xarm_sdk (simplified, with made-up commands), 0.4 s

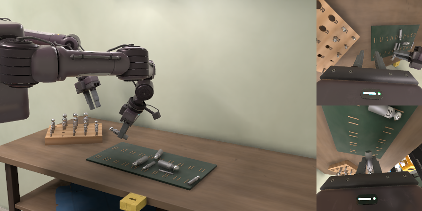R 524 23 108, -23 39 -89, -78 -63 -8, 18. L 523 237 173, 13 -40 -91, 23 -88 42, 31. Base. Camera -215 -1150 586, 60 76 -25, 79 -61 2
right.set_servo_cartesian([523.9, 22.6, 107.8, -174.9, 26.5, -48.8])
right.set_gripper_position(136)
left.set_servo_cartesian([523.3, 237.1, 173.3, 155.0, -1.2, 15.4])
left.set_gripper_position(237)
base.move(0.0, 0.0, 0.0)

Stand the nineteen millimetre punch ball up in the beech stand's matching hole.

right.set_servo_cartesian([520.7, 46.6, 132.6, -177.1, 39.0, -61.9])
right.set_gripper_position(0)
left.set_servo_cartesian([502.4, 149.3, 197.4, 141.7, -0.6, 18.6])
base.move(0.1, 0.0, 0.0)
